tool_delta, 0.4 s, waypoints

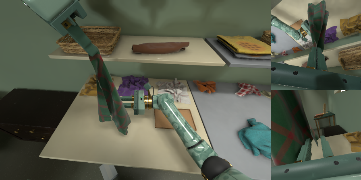R -79 394 304, -100 3 3, 3 1 100, 26. L -103 107 234, 27 90 35, -70 -6 71, 2. Base. Head 6 46. Camera 1409, 0 72 70, 100 0 0

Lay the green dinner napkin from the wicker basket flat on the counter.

R498500500500500500497 L499500501500500499498 B500500500
